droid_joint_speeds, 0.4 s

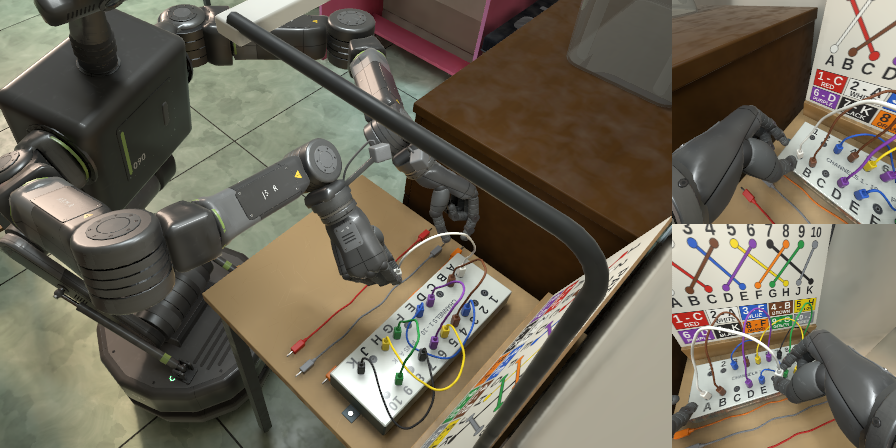R joints 121 20 -109 99 61 -85 150, 613 -67 167, 44 28 -85, 55 -84 0, 0, tips 15 36 124, 16 59 126, 7 45 62, -10 43 56, -22 42 51. L joints 97 28 -85 87 46 -69 109, 682 74 132, 28 -44 -86, -84 -54 0, 8, tips 16 -31 124, 16 -64 125, 7 -44 70, -10 -41 63, -22 -40 56. Torso joints 176. Base. Camera 714 -543 900, -24 57 -79, 92 39 0

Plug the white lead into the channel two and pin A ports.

[0.00, 0.00, 0.00, 0.00, 0.00, 0.00, 0.00, 1.00, 0.000, 0.000, 0.000, 0.000, 0.000, 0.000, 0.000, 0.000, 0.000, 0.000, 0.000, 0.000, 0.000, 0.000, 0.000, 0.13, 0.13, -0.04, 0.14, 0.18, -0.03, -0.51, 0.91, 0.000, 0.000, 0.000, 0.000, 0.000, 0.000, 0.001, 0.002, 0.004, 0.000, 0.005, 0.002, 0.002, 0.001, 0.004, 0.000, 0.000, 0.000, 0.000]
